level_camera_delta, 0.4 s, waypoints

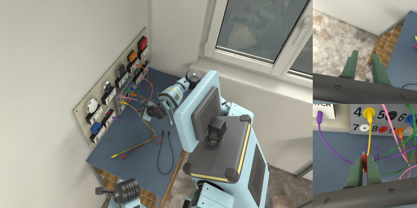R -92 1135 851, -58 65 49, 32 -37 87, 11. L -176 986 269, -41 91 10, 25 1 97, 28. Base. Camera 1279, 1 78 63, 100 -1 0

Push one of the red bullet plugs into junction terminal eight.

R482537598523505491489 L500500501500499500500 B500500500
